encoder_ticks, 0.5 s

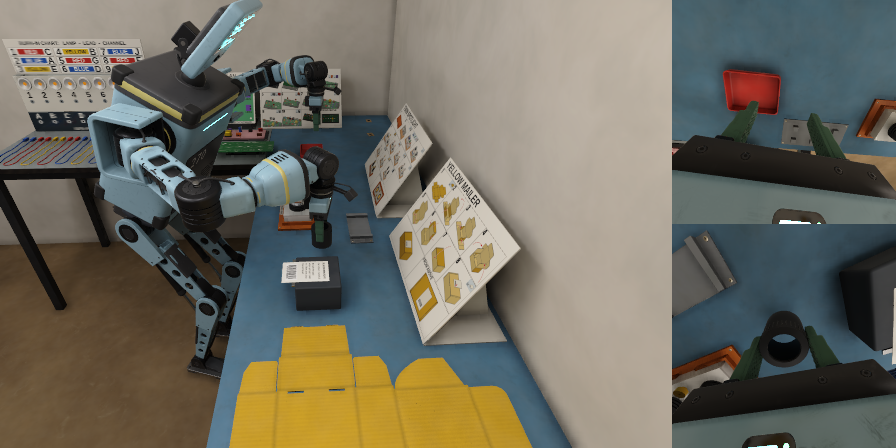R joints 110 39 -81 91 -96 94 -133, 555 -216 81, 0 1 -100, 8 -100 -1, 57. L joints 127 82 -87 121 -82 100 -132, 390 407 166, 1 0 -100, 14 -99 0, 69. Torso joints 400. Base. Camera 768 -1100 700, -16 82 -55, 98 20 1
3294,2492,1127,3084,960,3118,533,57,3490,2983,1062,3427,1110,3186,546,69,400,0,0,2048

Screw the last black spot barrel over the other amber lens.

3393,2379,1152,3176,1058,3203,416,53,3491,2983,1063,3428,1111,3187,546,69,400,0,0,2048
